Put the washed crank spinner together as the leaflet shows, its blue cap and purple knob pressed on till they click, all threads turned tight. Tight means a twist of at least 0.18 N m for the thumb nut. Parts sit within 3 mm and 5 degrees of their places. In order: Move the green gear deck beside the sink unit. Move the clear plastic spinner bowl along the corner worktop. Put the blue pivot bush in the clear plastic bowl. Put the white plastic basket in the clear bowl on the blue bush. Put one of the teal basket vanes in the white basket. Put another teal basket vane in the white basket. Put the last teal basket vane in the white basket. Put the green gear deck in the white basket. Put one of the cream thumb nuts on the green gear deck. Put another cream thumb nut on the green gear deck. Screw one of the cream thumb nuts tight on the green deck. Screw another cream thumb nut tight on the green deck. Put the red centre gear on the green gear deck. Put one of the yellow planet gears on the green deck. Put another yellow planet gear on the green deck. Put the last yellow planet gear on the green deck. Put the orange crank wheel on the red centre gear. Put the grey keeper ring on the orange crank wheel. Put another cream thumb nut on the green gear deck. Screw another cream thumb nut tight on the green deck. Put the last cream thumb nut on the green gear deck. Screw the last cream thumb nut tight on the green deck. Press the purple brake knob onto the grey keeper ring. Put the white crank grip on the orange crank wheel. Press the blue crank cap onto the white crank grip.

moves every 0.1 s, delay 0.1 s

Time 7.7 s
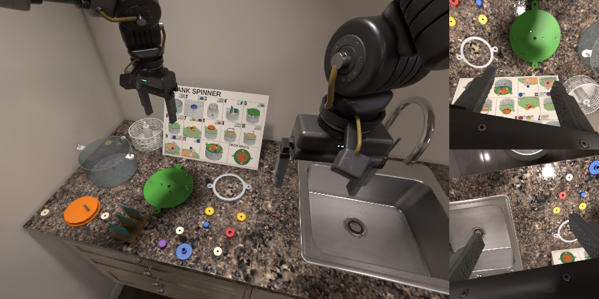C544 R538579304500600500401500512110e585476270 L456592368500600500414500551072e421505318

L494567502500538500500e486547521
L494565502500537499500e488548518
L493567501500538500500e491549515
L493567502501539500500e495548513
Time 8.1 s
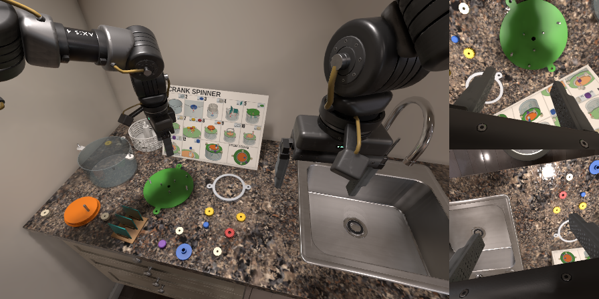C544 R538579304500600500401500512110e585476270 L453621369500600499454501589072e414525326

L493565502501538500500e498548511
L494562502500536500500e498545508
L495551501500529500500e499539505
L497536501501521500500e499527503
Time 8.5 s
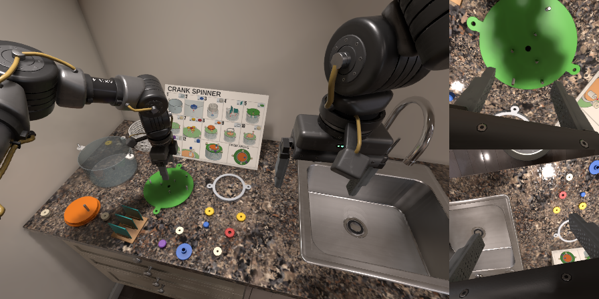C544 R538579304500600500401500512110e585476270 L450648370500600499506501600072e413545331

L498518500501511500500e499514501
L500505500
hold
L501499500500500500500
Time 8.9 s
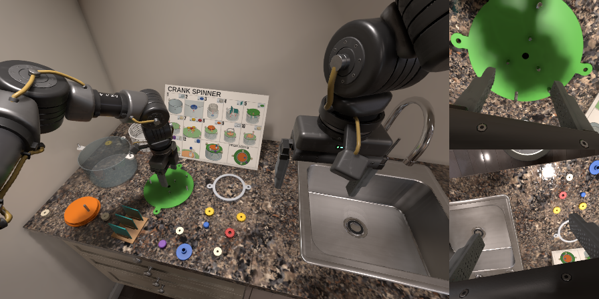C544 R538579304500600500401500512110e585476270 L450655370500600500520500598072e414553332

hold
L500502500
L500511500
L500521499
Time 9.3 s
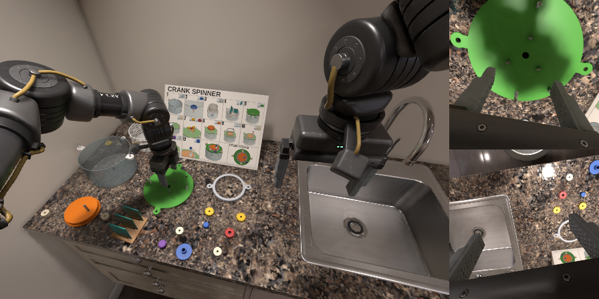C544 R538579304500600500401500512110e585476270 L450656370500600500520500598072e414553332

L500526499
L500527500
L501522500
L500516500
